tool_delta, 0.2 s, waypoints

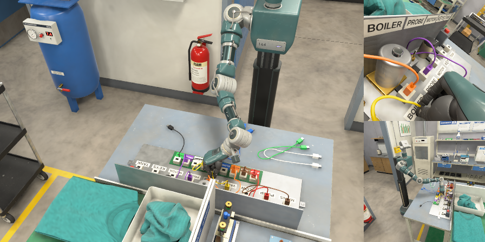R 69 1162 905, -1 99 -13, -100 0 9, 0, tips 15 39 126, 17 52 126, 6 44 74, -10 40 66, -21 39 59. Base. Camera 2003, -4 68 73, 100 5 0

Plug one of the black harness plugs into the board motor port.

R502513500500502500500t501510496i501491497m500500499r500500498l500501500 B500500500
